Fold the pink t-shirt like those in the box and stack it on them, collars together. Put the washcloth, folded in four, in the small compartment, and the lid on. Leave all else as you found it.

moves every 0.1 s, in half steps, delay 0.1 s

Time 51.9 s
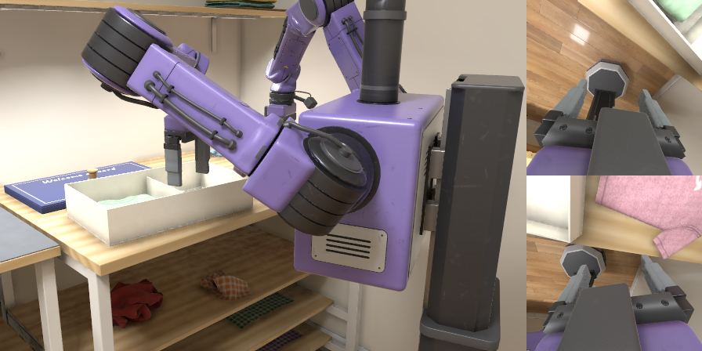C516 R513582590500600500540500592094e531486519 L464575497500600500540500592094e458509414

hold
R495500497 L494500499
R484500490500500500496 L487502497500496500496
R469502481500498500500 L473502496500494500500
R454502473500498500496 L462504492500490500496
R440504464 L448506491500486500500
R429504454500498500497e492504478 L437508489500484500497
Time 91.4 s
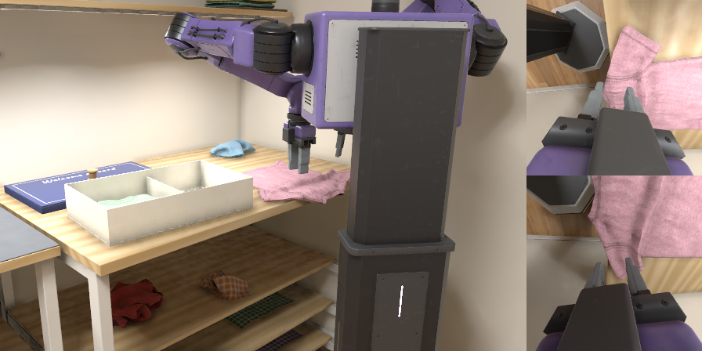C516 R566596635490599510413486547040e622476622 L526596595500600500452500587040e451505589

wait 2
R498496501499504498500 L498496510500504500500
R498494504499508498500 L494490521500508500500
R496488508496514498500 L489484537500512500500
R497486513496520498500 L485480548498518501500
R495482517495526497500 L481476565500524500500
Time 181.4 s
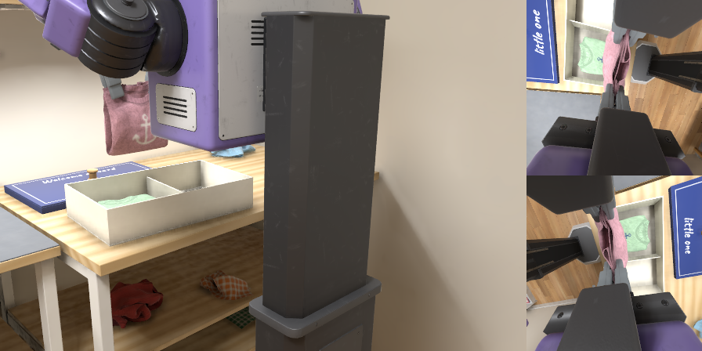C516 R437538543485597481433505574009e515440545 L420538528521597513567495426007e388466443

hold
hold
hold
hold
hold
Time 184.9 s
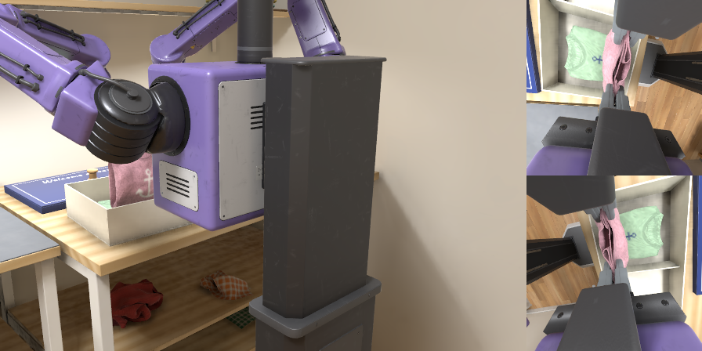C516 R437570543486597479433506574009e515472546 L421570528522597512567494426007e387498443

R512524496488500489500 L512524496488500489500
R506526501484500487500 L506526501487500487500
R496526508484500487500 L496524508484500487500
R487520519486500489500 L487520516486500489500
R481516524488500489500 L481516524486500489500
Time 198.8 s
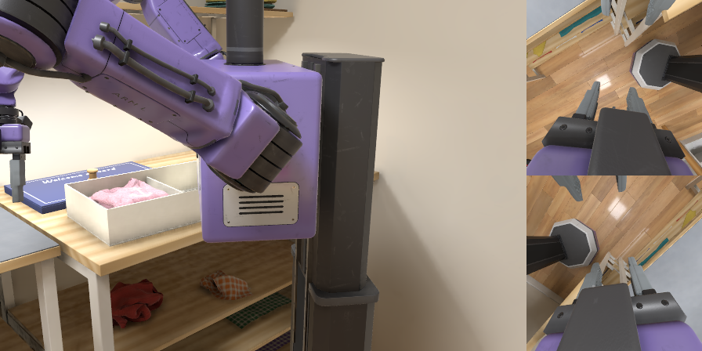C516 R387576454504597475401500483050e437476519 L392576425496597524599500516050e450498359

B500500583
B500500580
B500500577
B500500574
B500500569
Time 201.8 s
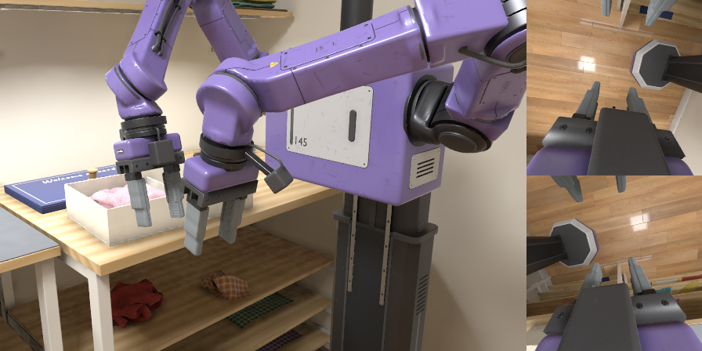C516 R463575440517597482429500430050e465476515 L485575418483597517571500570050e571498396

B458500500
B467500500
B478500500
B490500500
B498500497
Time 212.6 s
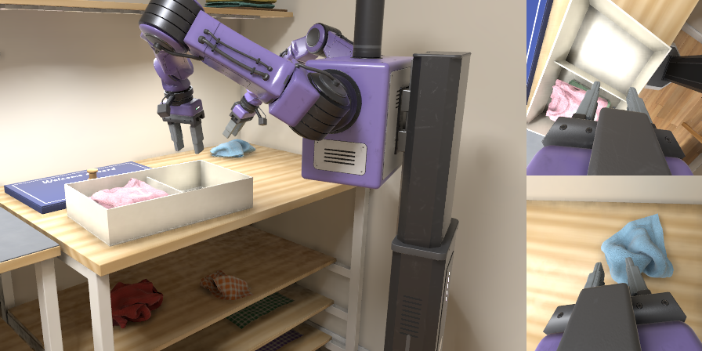C516 R468596717448581527546500589041e546510649 L454576565511597522589500454050e462499474

R469544510
R474540509
R481532508
R485524504
R491514502
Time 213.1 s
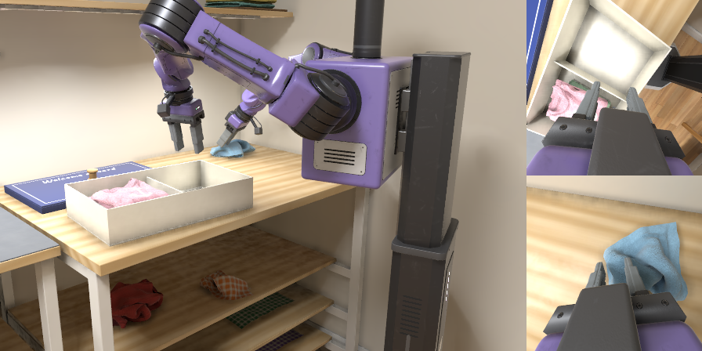C516 R462605720444580522536500593037e543524652 L454576565511597522589500454050e462499474

hold
hold
hold
hold
R498508501
R497514503500500500497
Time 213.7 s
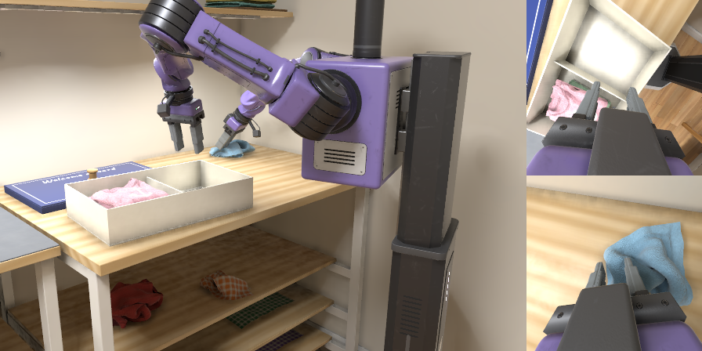C516 R461607720444580522536500593037e542526652 L454576565511597522589500454050e462499474

R496522501500498500497
R494522502
R496522501
R494522502
R494522502
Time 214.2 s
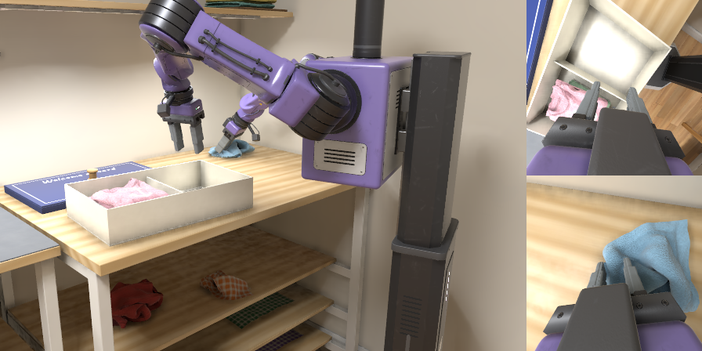C516 R460611720444580522536500593034e541531651 L454576565511597522589500454050e462499474

R493524501498500501500
hold
hold
hold
hold
R500518500497500500495
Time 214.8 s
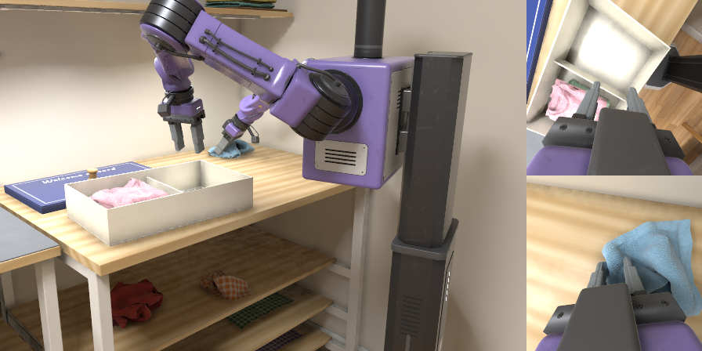C516 R459612721443579522536499593034e540535651 L455575565511597522589500454050e462499474

R498518501497500500490
hold
R500516500497498500497
hold
R500518500496498498495
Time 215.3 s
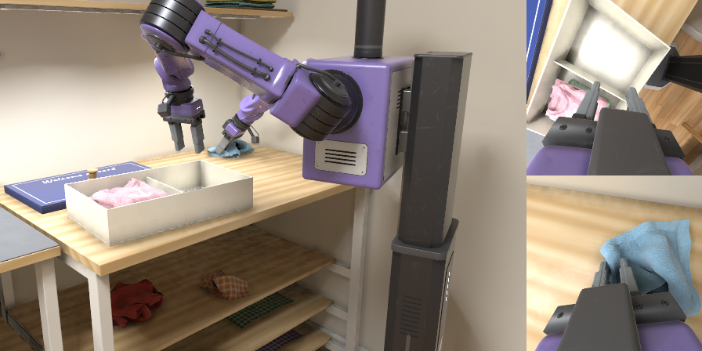C516 R459612721443579523536499593022e540535651 L455575565511597522589500454050e462499474

R500518500
R500518500496500498495
hold
R500518500497500500496
hold
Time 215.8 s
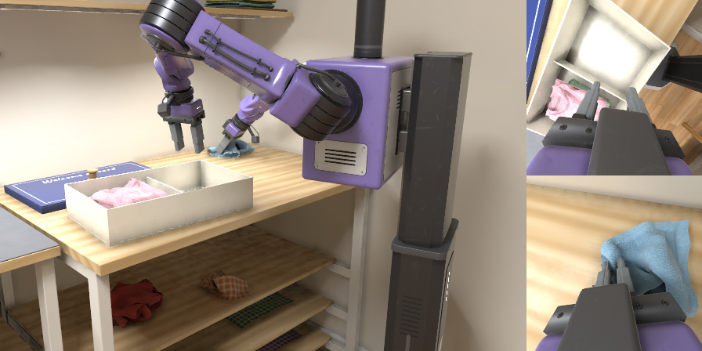C516 R459612722443579522536499593014e540536651 L455575565511597522589500454050e462499474

R500518500499498498494
R500518500499500498494
hold
hold
hold
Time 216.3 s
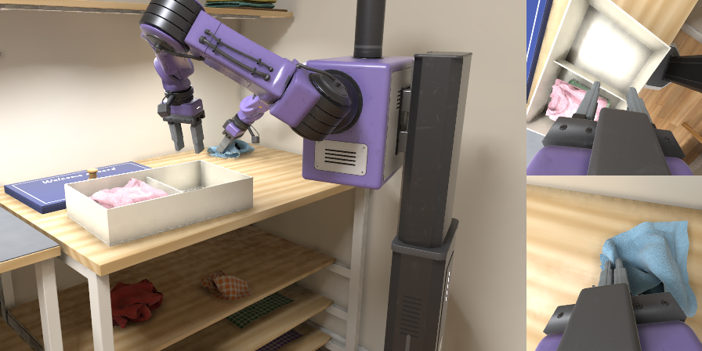C516 R459612722443579523536499593007e540536651 L454575565511597522589500454050e462499474

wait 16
R500516500
R500510500e497506497 L498494504e500492500
R500496500e497494497 L498480504e500478500
R500478500e499474498 L498462504e500460500
R500456500e500454500 L498446501e502448499
R502438499e501440502 L500436500e502442499
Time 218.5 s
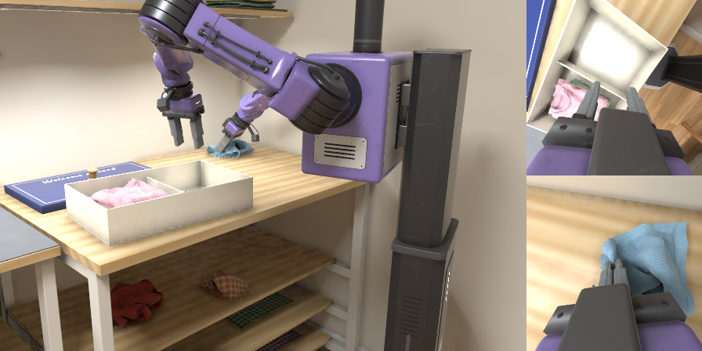C516 R459610722444580522536500593006e540534651 L454571565511597522589500454050e462496474

R502432499e501438502 L500436497e502442499
R502436499e500440500 L502440499e502442499
R502446499e499446498 L500446500e500446500
R500448500e499448498 L501448502e500446500
R500448500e500450500 L500448500e500446500
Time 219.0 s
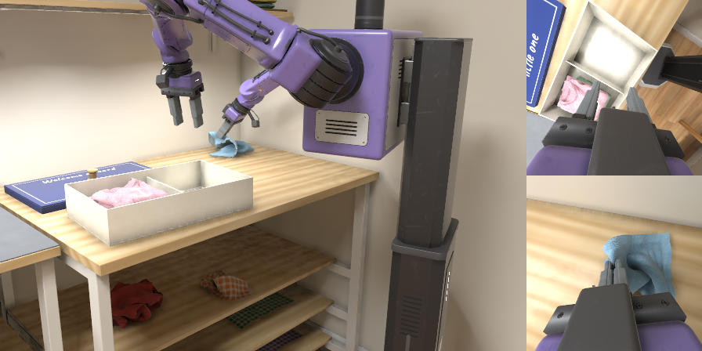C516 R459597722444580522536500593006e540521651 L454558565511597522589500454050e462483474

R500446500e500450500 L500446500e500446500
R502446499e500448500 L502446499e500446500
R502452499e499454498 L500452500e498448501
R502464499e499466498 L500466500e497456503
hold
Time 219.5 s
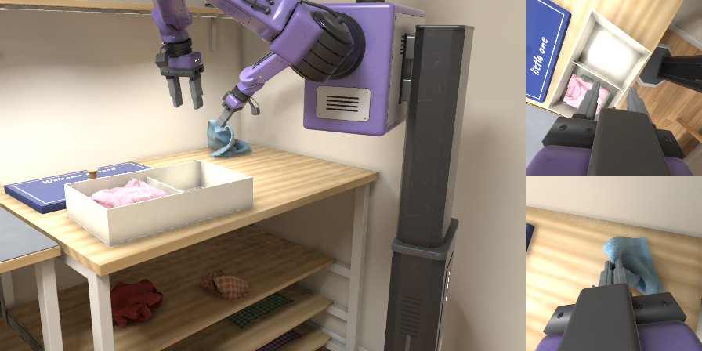C516 R459586722444580522536500593006e540510651 L454547565511597522589500454050e462472474

R500494500
hold
hold
hold
hold
R502492493500498500500
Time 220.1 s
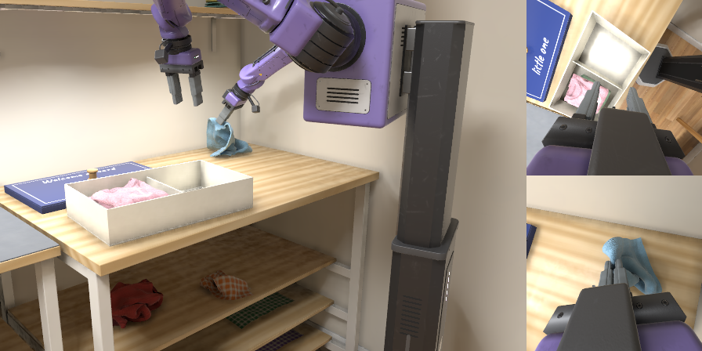C516 R459585722444580522536500593006e540507651 L454546565511597522589500454050e462468474

R506484488
R509474480499496498500
R514466470
R518458462499496498500
R522452454499494498500
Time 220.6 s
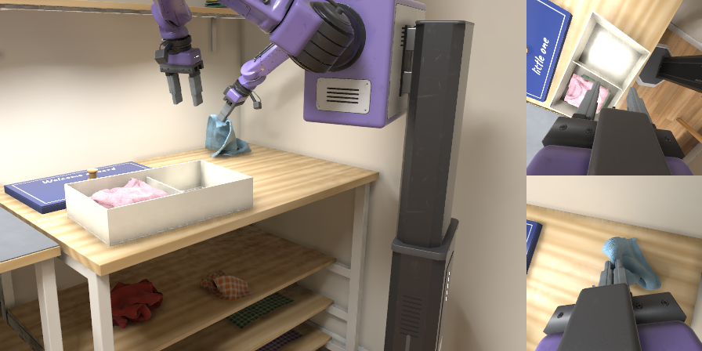C516 R461580718444580521534500594006e542500652 L454546565511597522589500454050e462468474

R524448450
R524448447499494498490
R524450447499494498500
R523452445499492498500
R524454444497492497500
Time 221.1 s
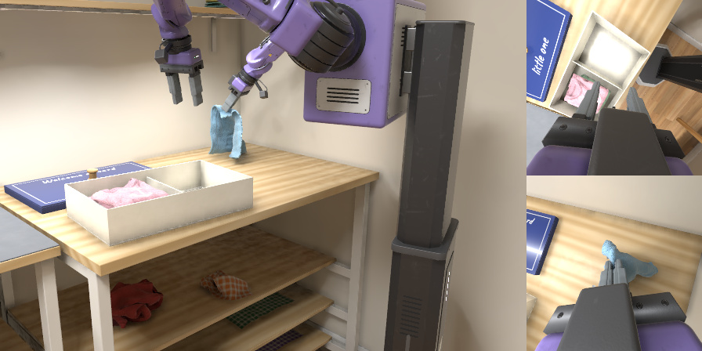C516 R466570708443580518531500595005e549481652 L454546565511597522589500454050e462468474

R524456444498490494500
R524456441498490491500
R523458440497488490500
R525458439497486487500
R525460439497486487500
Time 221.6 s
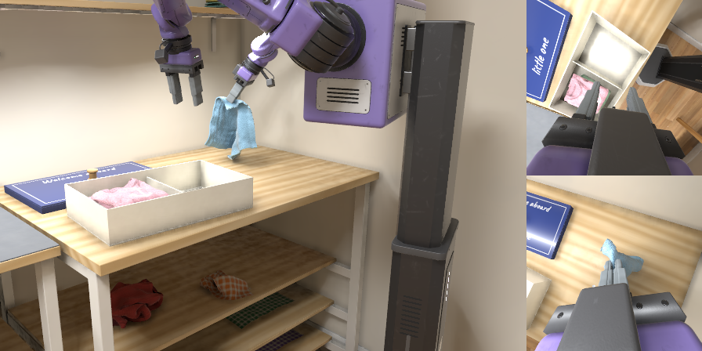C516 R472560696446583513524500597005e555467647 L454546565511597522589500454050e462468474

R526462437497486487500
R525464436497486487500
R525464436497486487500
R525466436496486485500
R522470441497488487500
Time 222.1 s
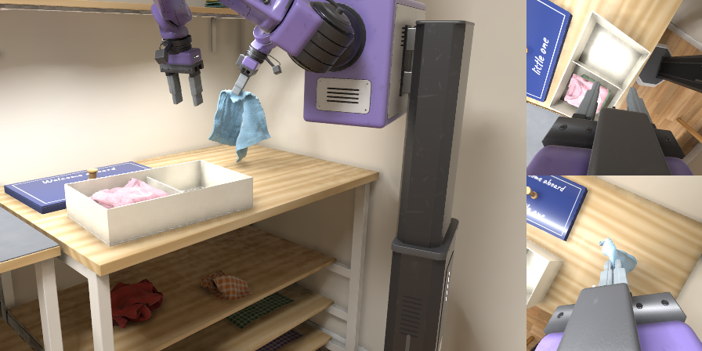C516 R477552682453588507514500599005e558456639 L454546565511597522589500454050e462468474

R519476448498488488500
R516482459498490491500e500476469
R512486470e501482476
R506492482499496496500e499490486
Re501496494
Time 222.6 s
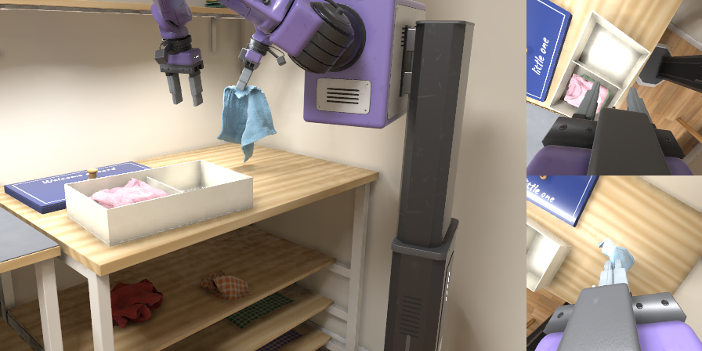C516 R481548672459591503507500600005e559449632 L454546565511597522589500454050e462469474

hold
hold
hold
hold
hold
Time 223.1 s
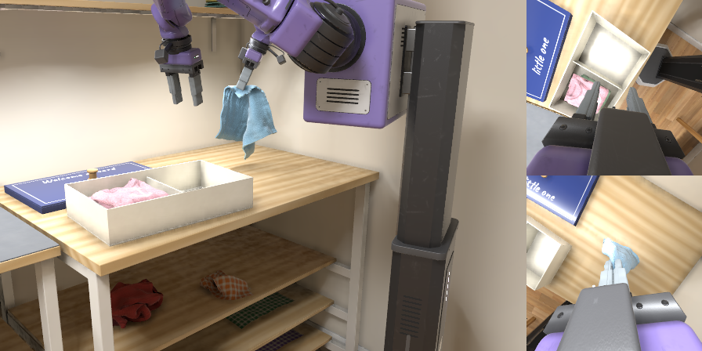C516 R481548672460591503507500600005e559449631 L454546565511597522589500454050e462469474

hold
hold
hold
hold
hold
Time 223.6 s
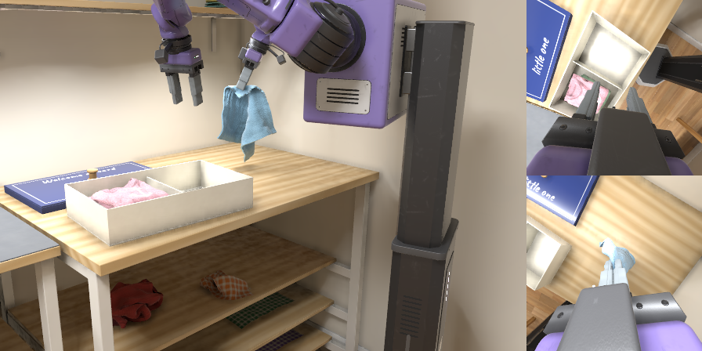C516 R481548672460591503507500600005e559449631 L454546565511597522589500454050e462469474

hold
hold
hold
hold
hold
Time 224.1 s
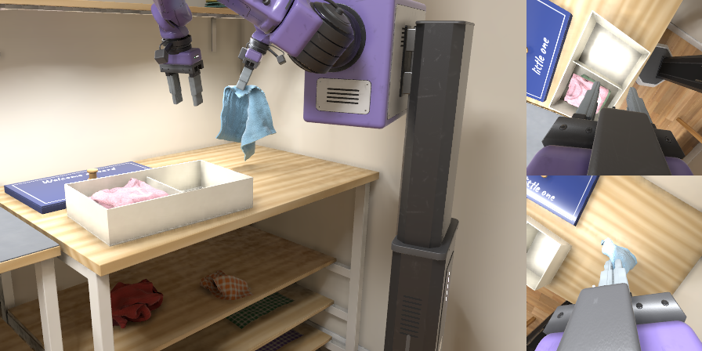C516 R481548672460591503507500600005e559449631 L454546565511597522589500454050e462469474

hold
hold
hold
hold
hold
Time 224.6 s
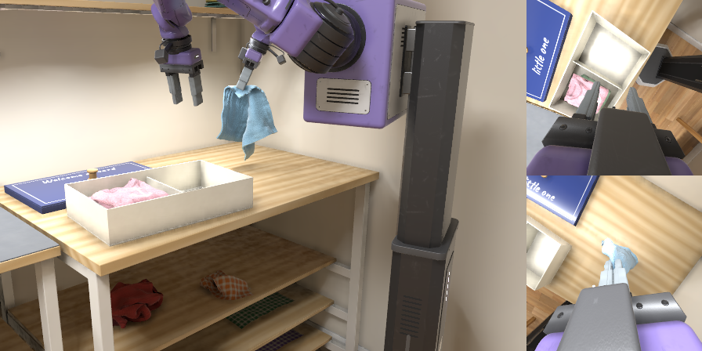C516 R481548672460591503507500600005e559449631 L454546565511597522589500454050e462469474

hold
hold
hold
hold
hold
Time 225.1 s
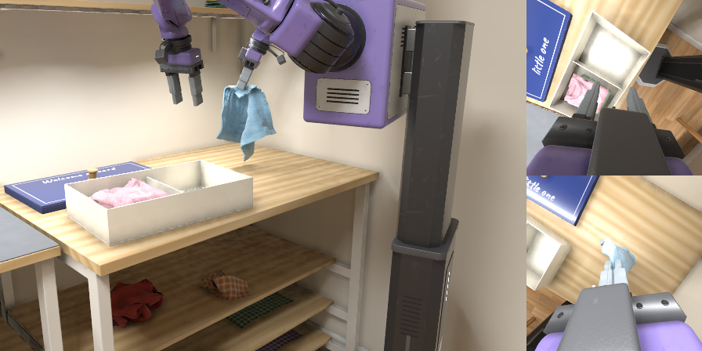C516 R481548672460591503507500600005e559449631 L454546565511597522589500454050e462469474

hold
hold
hold
hold
hold
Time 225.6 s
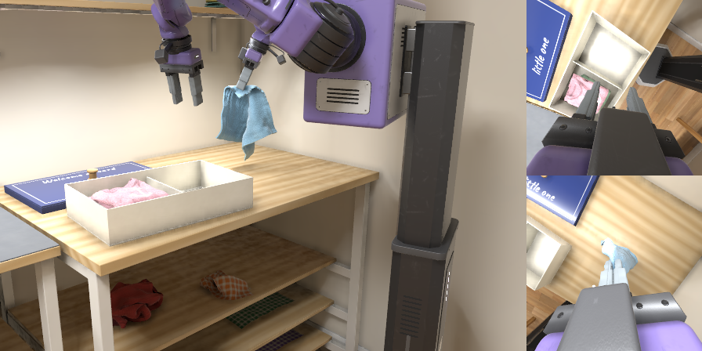C516 R481548672460591503507500600005e559449631 L454546565511597522589500454050e462469474

hold
hold
hold
hold
hold
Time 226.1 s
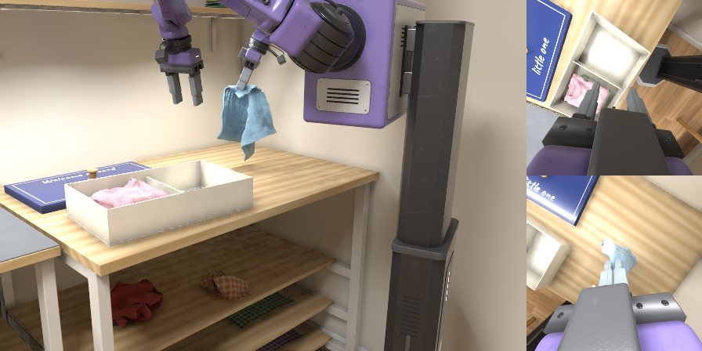C516 R481548672460591503507500600005e559449631 L454546565511597522589500454050e462469474

hold
hold
hold
hold
hold
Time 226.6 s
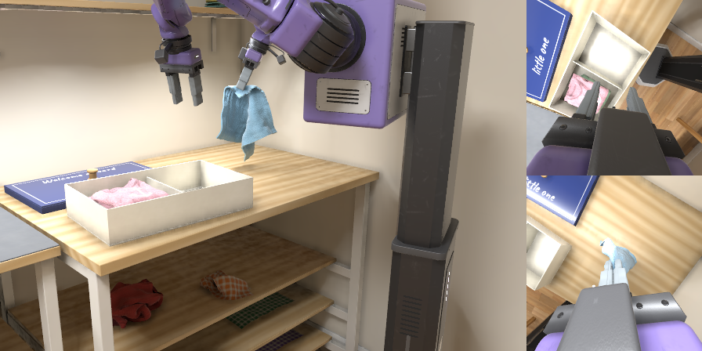C516 R481548672460591503507500600005e559449631 L454546565511597522589500454050e462469474

hold
hold
hold
hold
hold
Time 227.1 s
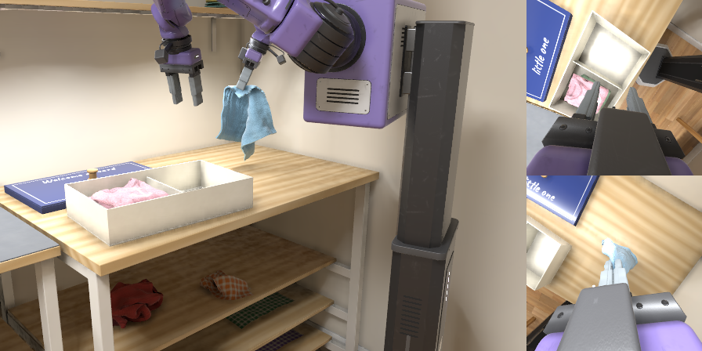C516 R481548672460591503507500600005e559449631 L454546565511597522589500454050e462469474

R499500498498502501500
R495500497497506500500
R489500493494514499500
R485500491494518499500
R481498490493524501500
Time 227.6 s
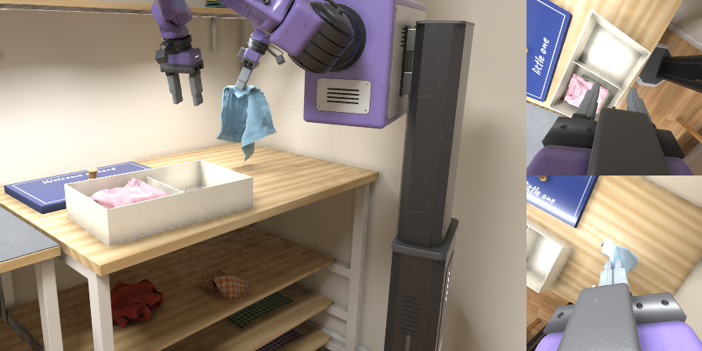C516 R480548671460592503512502599005e558449631 L454546565511597522589500454050e462469474

R478498489491528502500
R477498488490530500500
R477500488490532500500
R477500488490532500500
R477500488490532500500
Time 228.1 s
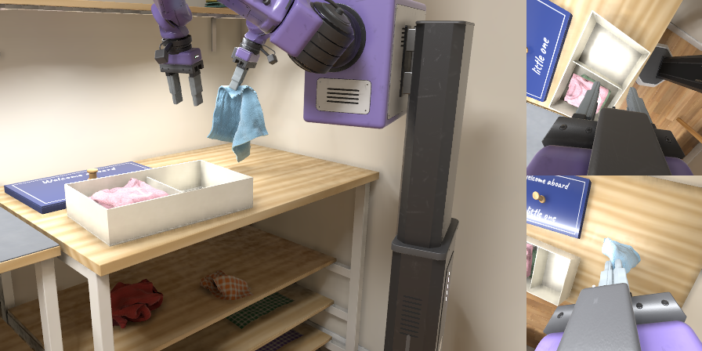C516 R476548669461592505530508595005e553448626 L454546565511597522589500454050e462469474

R477500485490532500500
R479502486490532500500
R480500485490532500500
R480500485490532500500
R482500484490532500500
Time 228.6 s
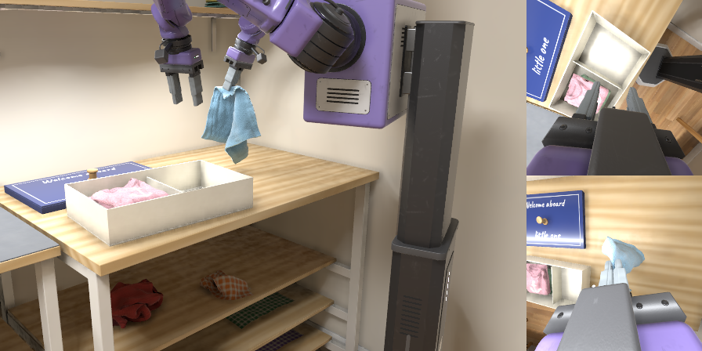C516 R471548666462592508554515583005e546448621 L454546565511597522589500454050e462469474

R482502484490532500500
R482502484488532502500
R482500484487530500500
R483500483486530501500
R482502481486530501500
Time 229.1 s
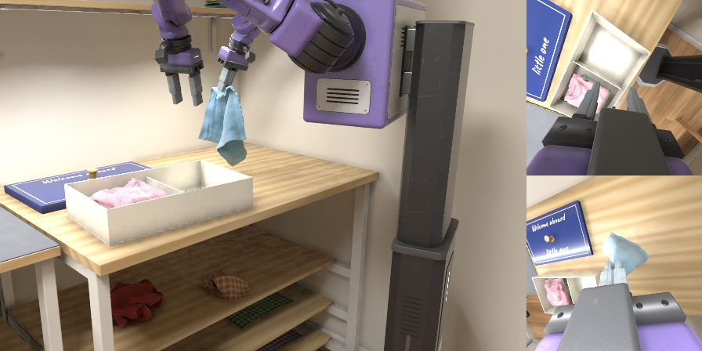C516 R467548662464593509571521567005e541449615 L454546565511597522589500454050e462469474

R482504481486530501500
R482504481487530500500
R483502483486530501500
R483502483487530503500
R483504483487530503500
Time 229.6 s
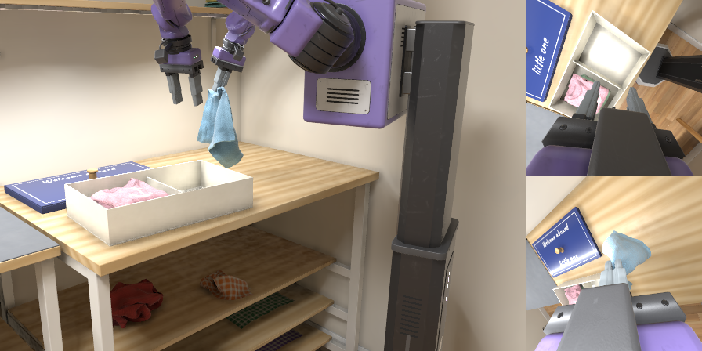C516 R463549659465593507584528547005e537450611 L454546565511597522589500454050e462469474

R483504483487530500500
R483504483487530500500
R483504483486530501500
R486504483488528502500
R489504486488524502500
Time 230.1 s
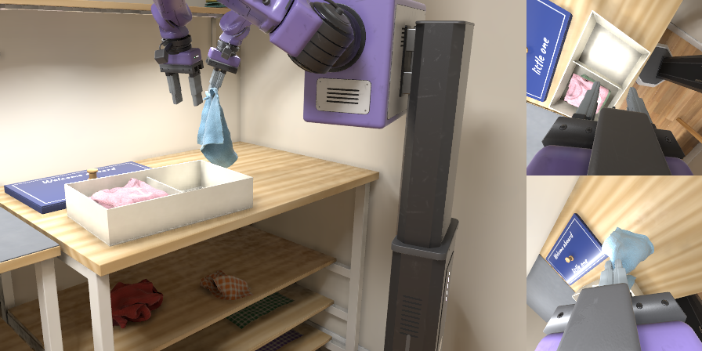C516 R459550655466594506592532524005e533452608 L454546565511597522589500454050e462469474

R491504489493520501500
R494502492493514501500
hold
R499500498498504501500
hold
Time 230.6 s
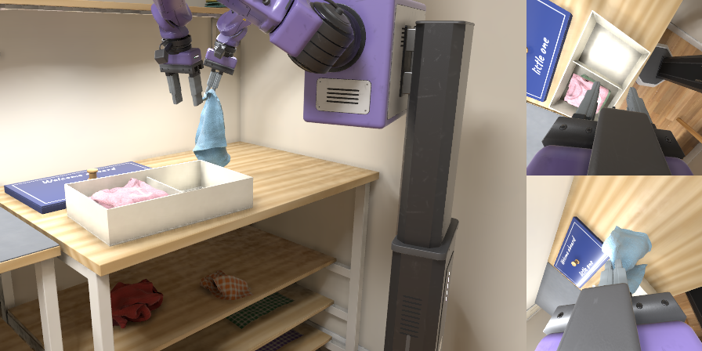C516 R458551653466594505594533512005e531453606 L454546565511597522589500454050e462469474

hold
hold
hold
hold
hold
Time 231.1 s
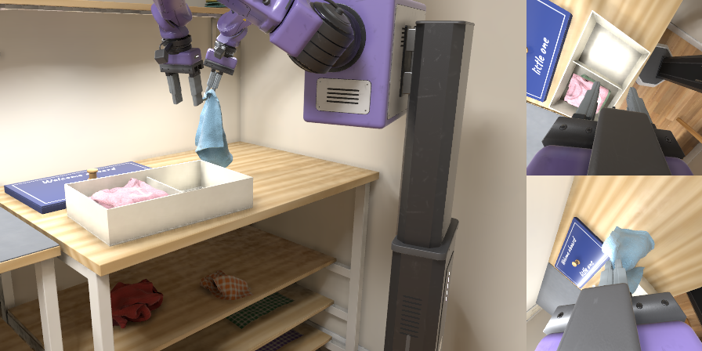C516 R458551653466594505594533511005e531453606 L454546565511597522589500454050e462469474

hold
hold
hold
hold
hold
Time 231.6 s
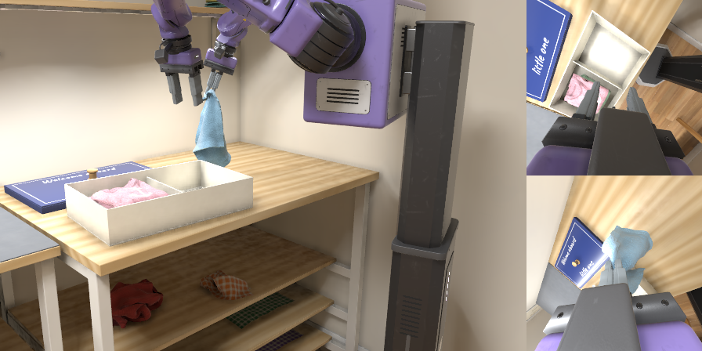C516 R458551653466594505594533511005e531453606 L454546565511597522589500454050e462469474

hold
hold
hold
hold
hold
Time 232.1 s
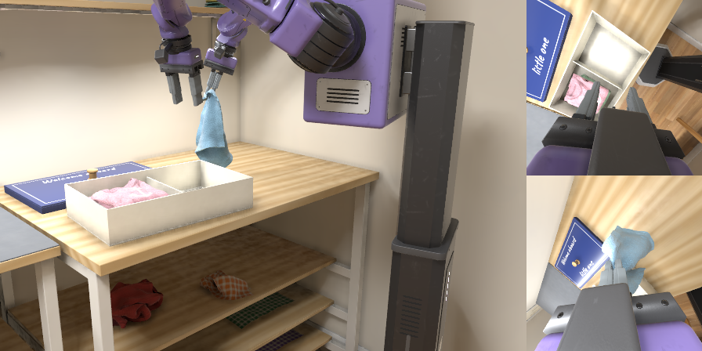C516 R458551653466594505594533511005e531453606 L454546565511597522589500454050e462469474

hold
hold
hold
hold
hold
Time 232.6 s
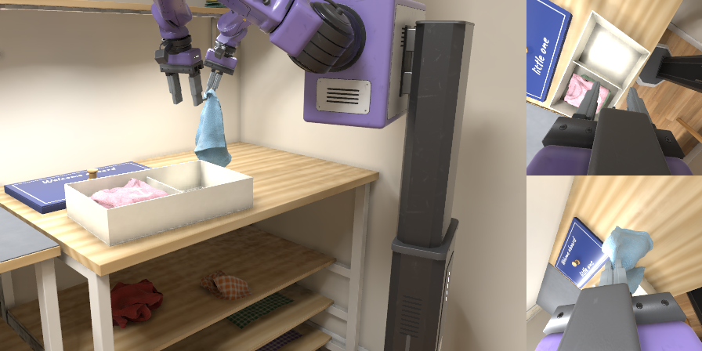C516 R458551653466594505594533511005e531453606 L454546565511597522589500454050e462469474

hold
hold
hold
hold
hold
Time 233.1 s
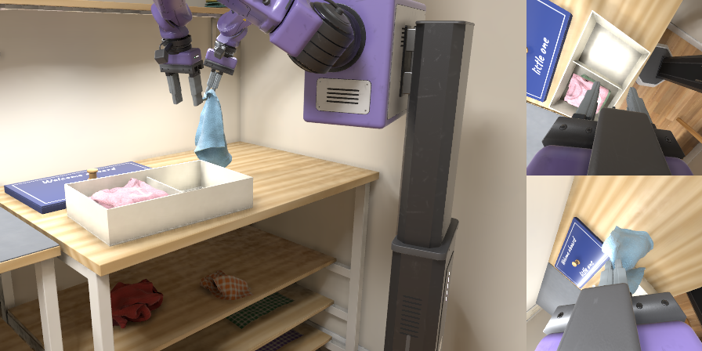C516 R458551653466594505594533511005e531453606 L454546565511597522589500454050e462469474

hold
hold
hold
hold
hold
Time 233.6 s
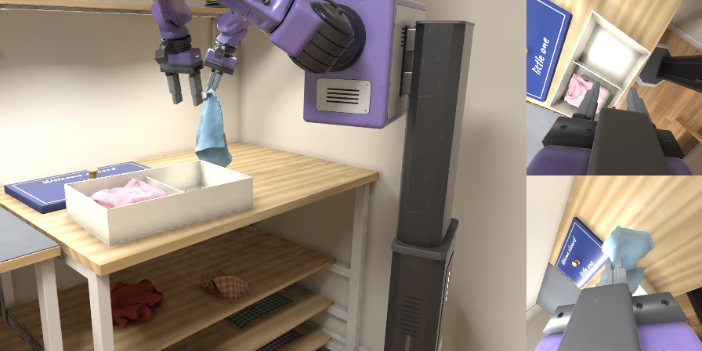C516 R458551653466594505594533511005e531453606 L454546565511597522589500454050e462469474

hold
hold
hold
hold
hold
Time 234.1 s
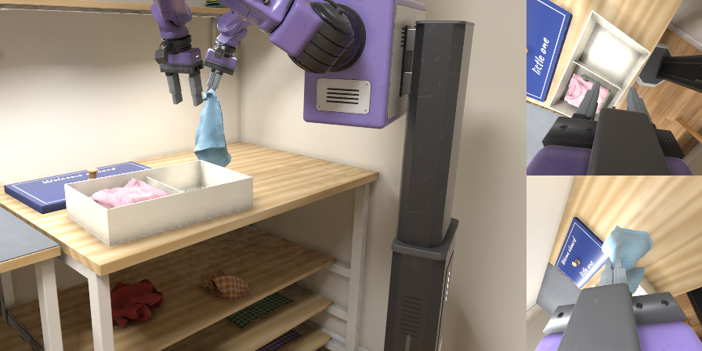C516 R458551653466594505594533511005e531453606 L454546565511597522589500454050e462469474

hold
hold
hold
hold
hold
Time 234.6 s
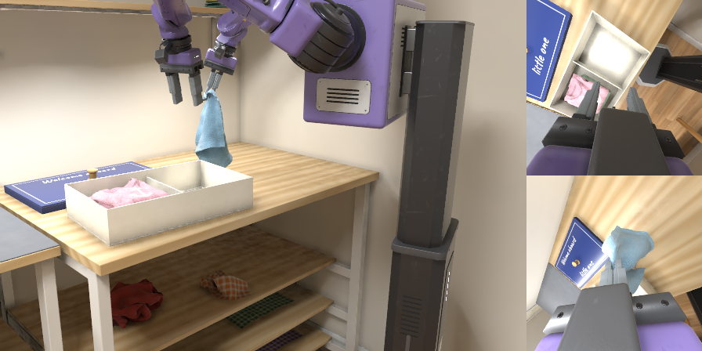C516 R458551653466594505594533511005e531453606 L454546565511597522589500454050e462469474

hold
hold
hold
hold
hold
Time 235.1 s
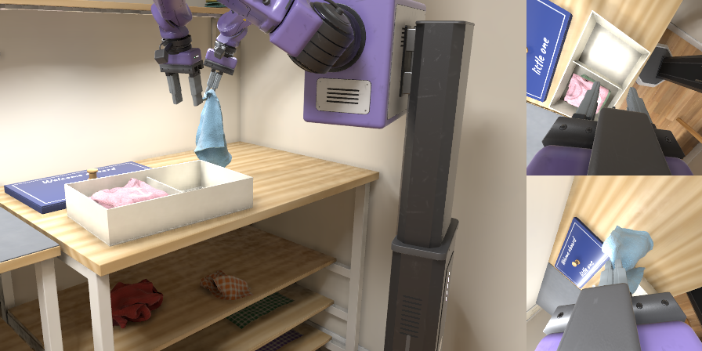C516 R458551653466594505594533511005e531453606 L454546565511597522589500454050e462469474

hold
hold
R504506499499502498500
R508514501
R517526502497502497500
R523536502497502497500
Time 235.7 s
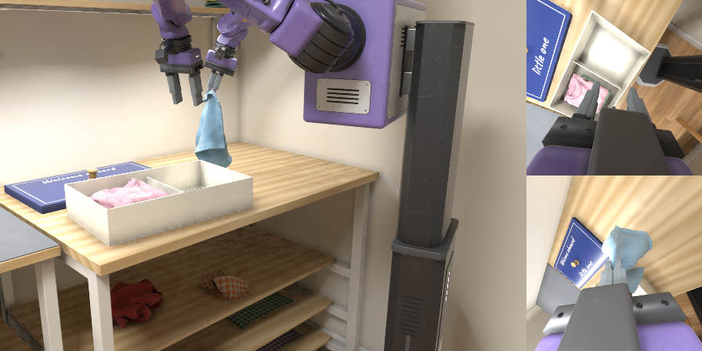C516 R458552653466594505594533511005e531453606 L454546565511597522589500454050e462469474

R531546500495504497500e496508511
R538552500495504497500
R544552500495506497500
R548550499496504495500
R553548498498504494500
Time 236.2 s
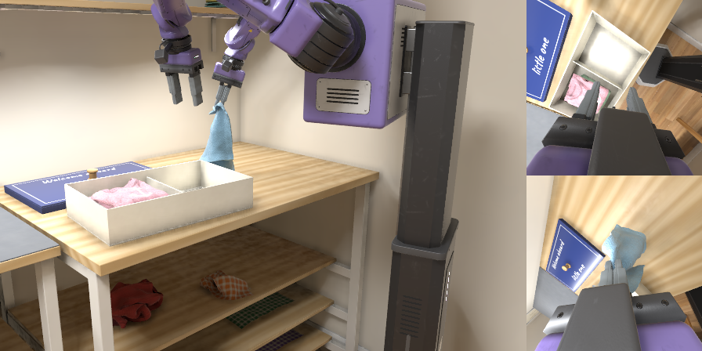C516 R466562653469595503595531507005e531455609 L454546565511597522589500454050e462469474

R554546497498504494500
R556542496498504494500
R557540494498502494500
R560538495498502494500
R562536493498502494500
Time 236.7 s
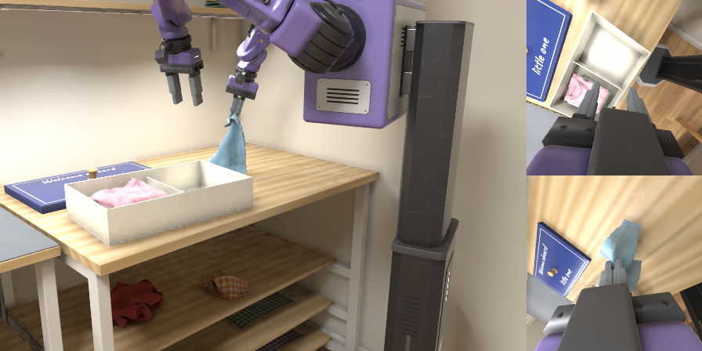C516 R477572653473596502596527505005e532455614 L454546565511597522589500454050e462469474

R562536493498504494500
R562534493498504494500
R561536492498502494500
R558532492498502494500
R542524494
